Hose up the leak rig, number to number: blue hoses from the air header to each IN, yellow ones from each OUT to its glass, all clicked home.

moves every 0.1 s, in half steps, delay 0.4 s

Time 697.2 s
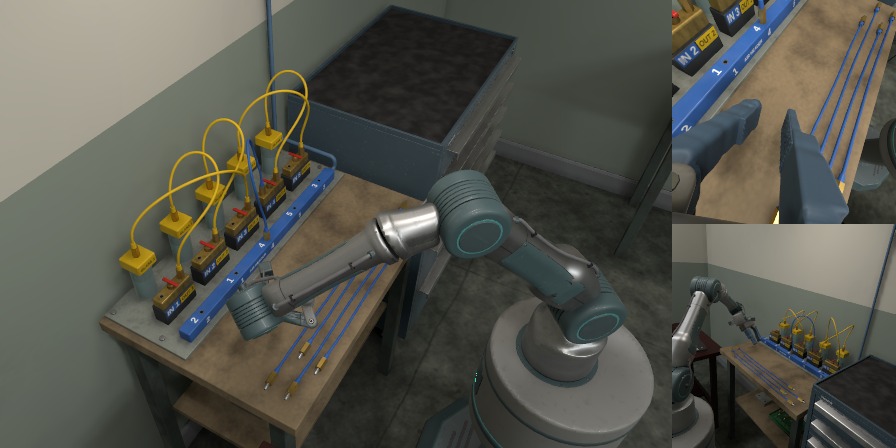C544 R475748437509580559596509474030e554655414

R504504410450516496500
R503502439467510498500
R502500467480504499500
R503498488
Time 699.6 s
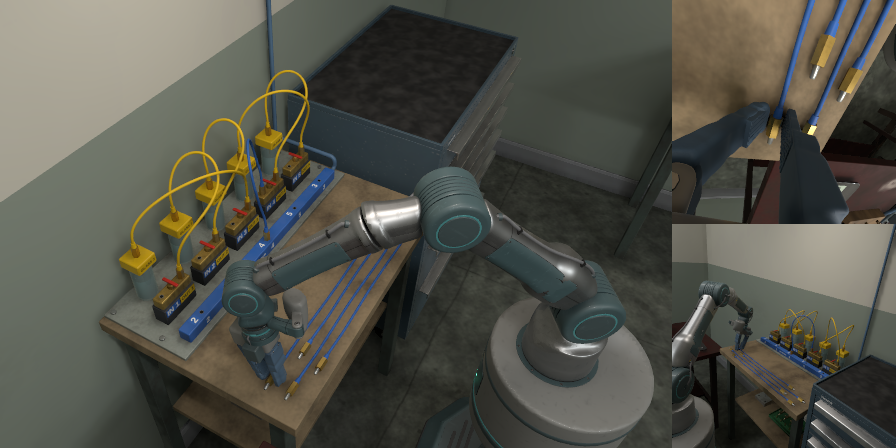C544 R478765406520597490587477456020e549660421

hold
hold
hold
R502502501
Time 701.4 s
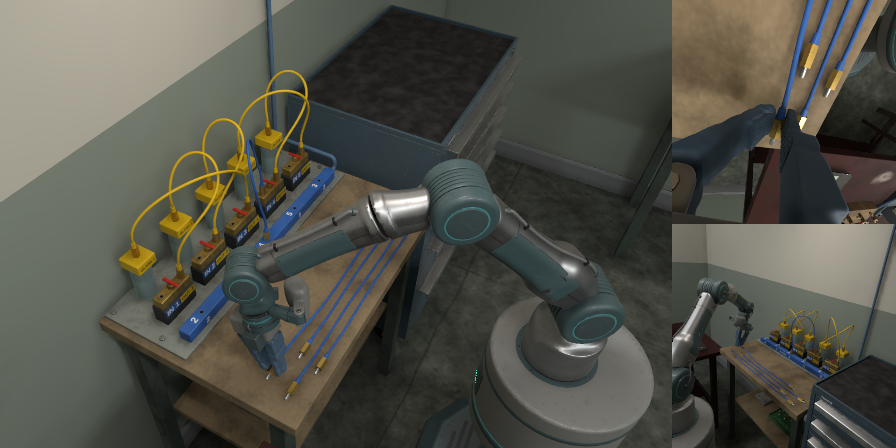C544 R478757408519598490587478456013e552656422

R498432573572468500500
R475434566569466520500
R474434563570466518500
R472436562568464517500
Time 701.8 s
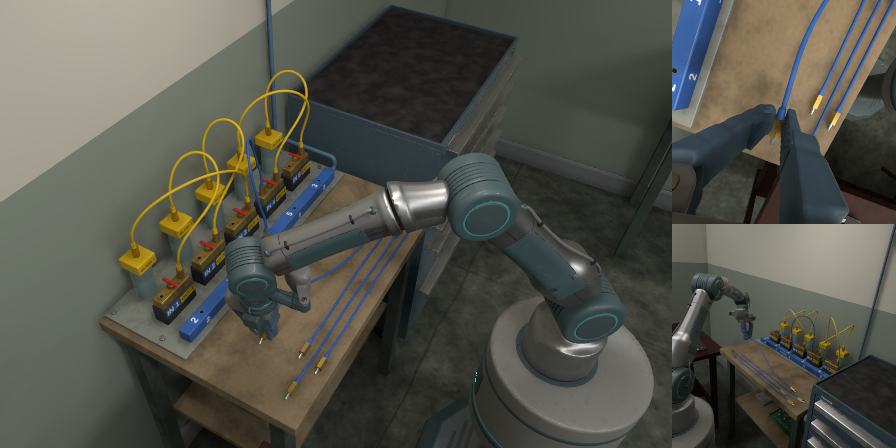C544 R472744423505596526594504467013e558651419

R468438563567462516500
R461442563566460514500
R453448564565458512500
R442458564563456509500
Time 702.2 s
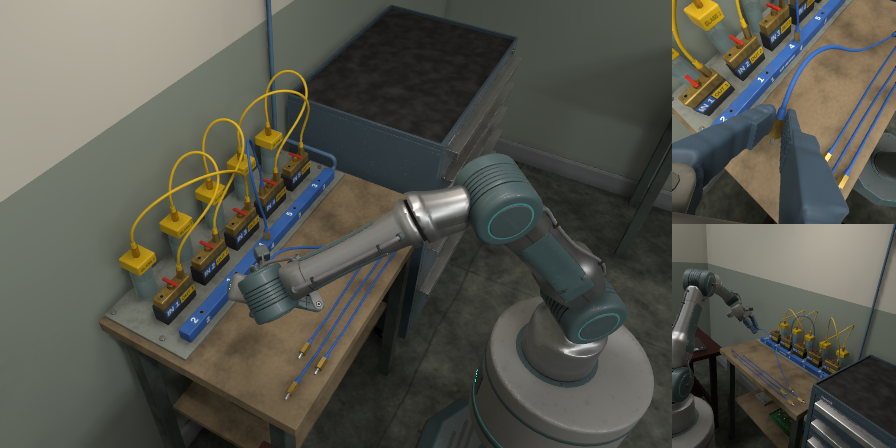C544 R467731436482573566597526498013e564647414

R433470565559454507500
R424486567554452505500
R417506567549454502500
R418534564540460500500
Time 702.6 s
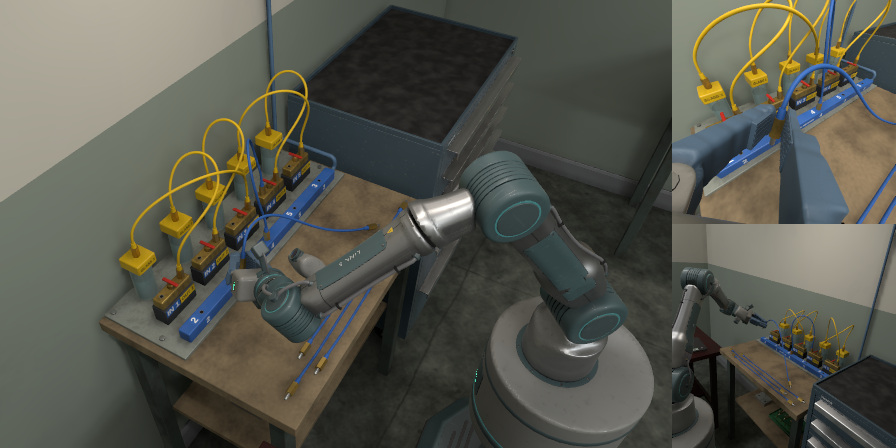C544 R458720449455536582589526537013e566646414

R424556558528468497500
R443558545517480498500
R462548532
R481530518
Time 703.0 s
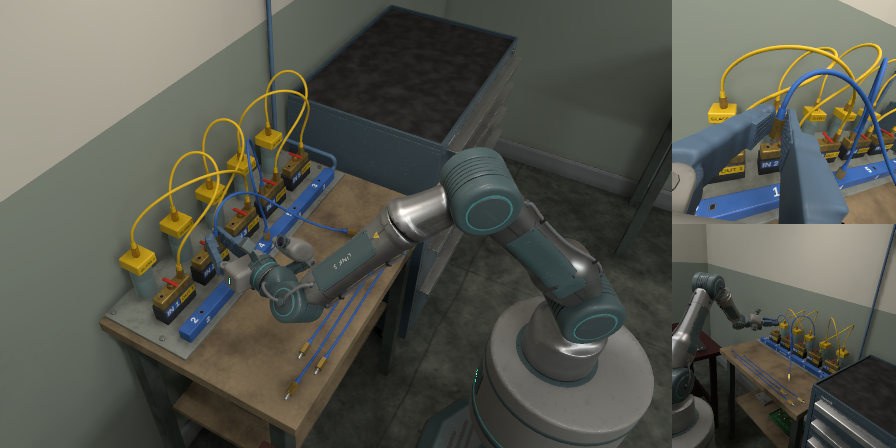C544 R441719463430506571572508569013e559650421

R493514511
R501502504
hold
hold
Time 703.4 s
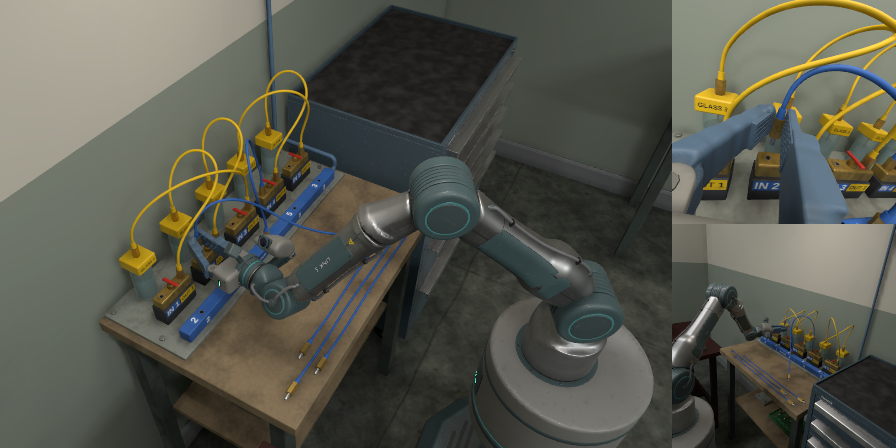C544 R430730471422500563563500578013e548661429

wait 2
R503512500
R503524500
R503528500502502499500
R503518500
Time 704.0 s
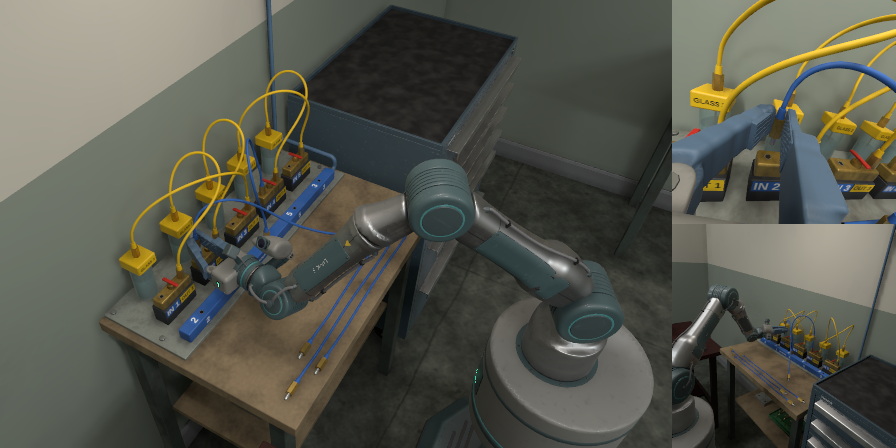C544 R429731472422500563563500578013e546663430

R503516500499500498500
R504516502
R503514500
hold
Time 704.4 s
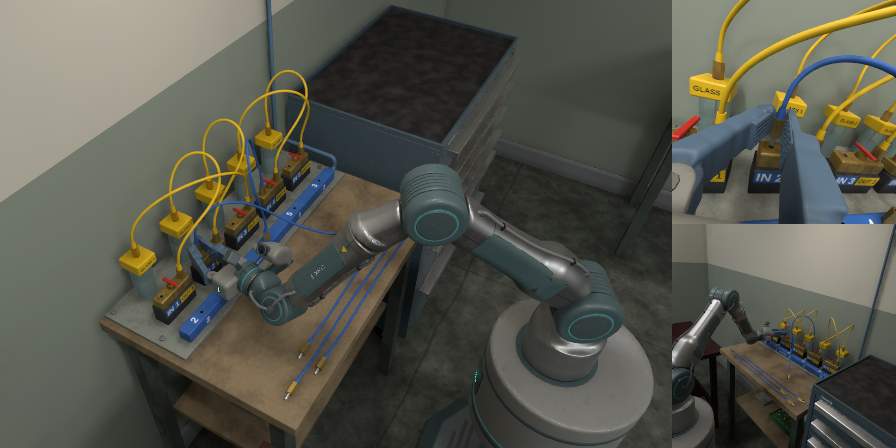C544 R429736472423500563563499577013e544665430

hold
R503516500497500497500
R503524500496500495500
R503528500
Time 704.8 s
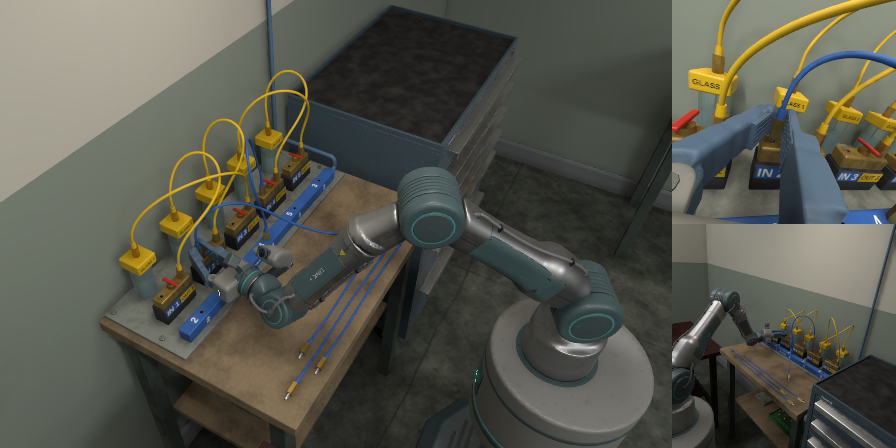C544 R429738472423500563563500577013e543667430

R503536500496498493500
R503542500
R503548500
R503542500
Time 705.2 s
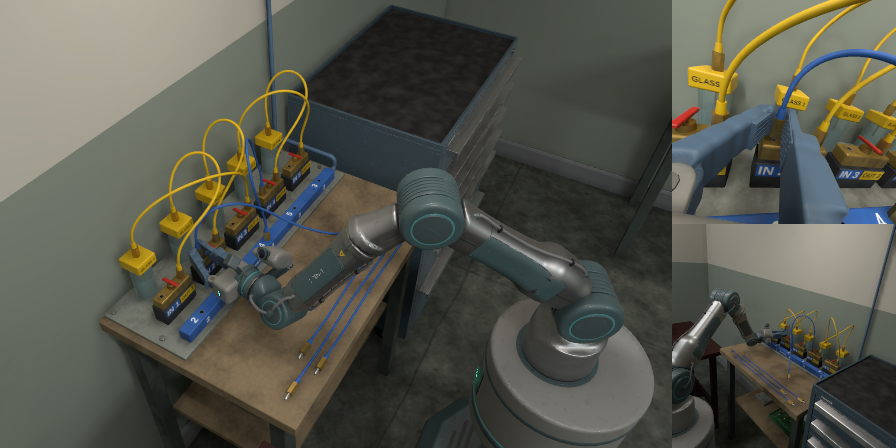C544 R429739472423501564564500577013e543668430

R502542499495500491500
hold
R503540500
R503528500498500494500
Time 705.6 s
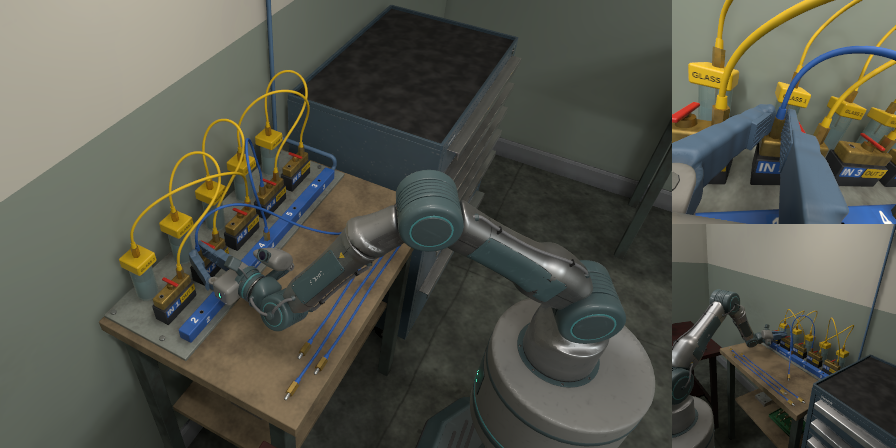C544 R429740472422500563563501578013e542669430

R503514500499500496500
R503502500500500497500
R504494499502500499500
R504492499
hold
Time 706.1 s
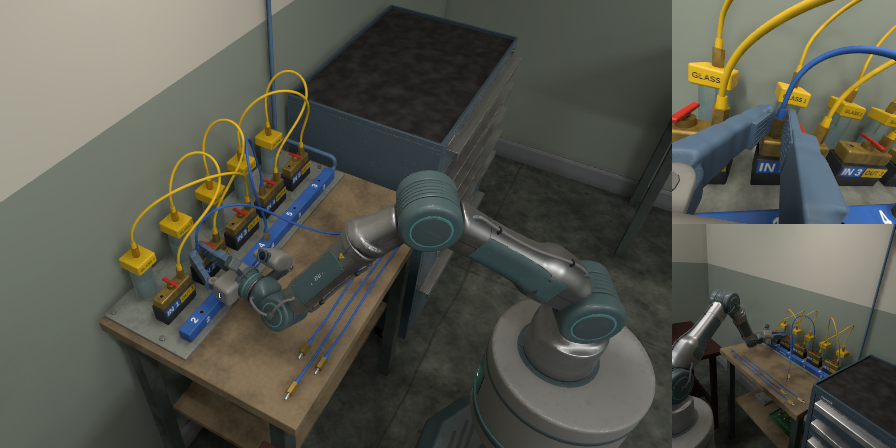C544 R429740472423500563563501577013e542669430

hold
R504492499500500500518
hold
hold
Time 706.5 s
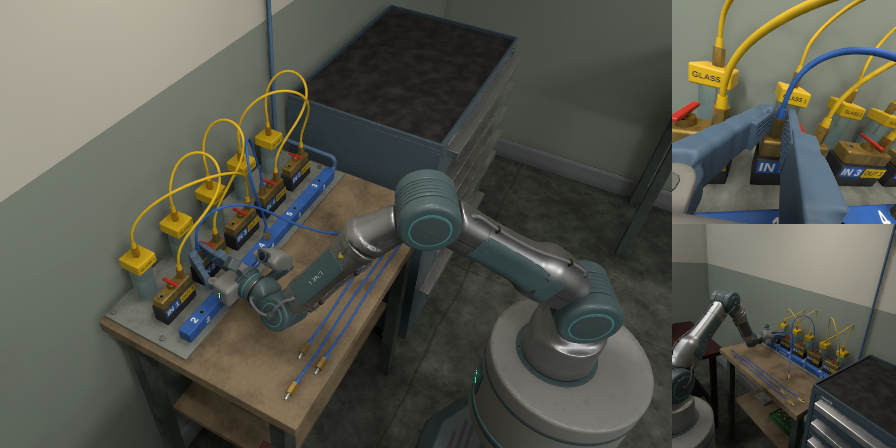C544 R429740472423501563563500577013e542668430

R502496499
hold
hold
R517496489
